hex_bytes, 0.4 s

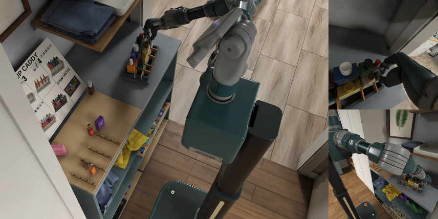R 1 1217 1198, -18 98 -7, -51 -3 86, 13, tips 15 31 125, 26 60 126, 7 59 125, -10 43 56, -22 42 51. Base. Camera 1321, 5 84 54, 100 -6 0

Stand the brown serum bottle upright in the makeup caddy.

A207035E48186E47E2B927FD7D18007F48657F38008568008037E08538027EF83B800800800
